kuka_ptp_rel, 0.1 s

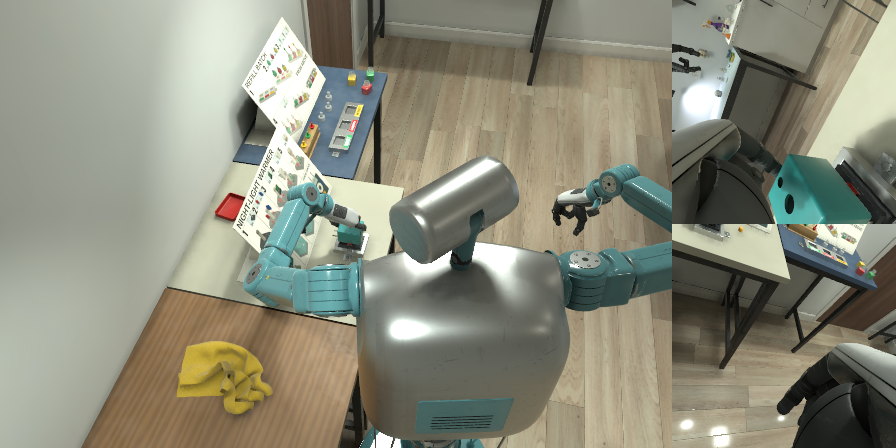R joints 76 84 -83 111 92 -56 -8, 390 -376 191, -21 -6 -98, 81 56 -21, 25, tips 15 19 124, 15 75 126, 6 43 74. L joints 36 36 -32 83 82 -72 -97, 504 207 93, 41 -11 -91, 27 96 0, 42, tips 16 -9 124, 15 -89 126, 6 -45 62. Torso joints 415. Base. Camera -577 187 1419, 64 3 -77, -1 -100 -6

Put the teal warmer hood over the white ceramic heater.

R: GRIP(24.2)
L: PTP_REL {A1 -0.12, A2 -0.15, A3 -0.05, A4 -0.36, A5 -0.04, A6 0.19, A7 -0.36}
L: GRIP(27.3)
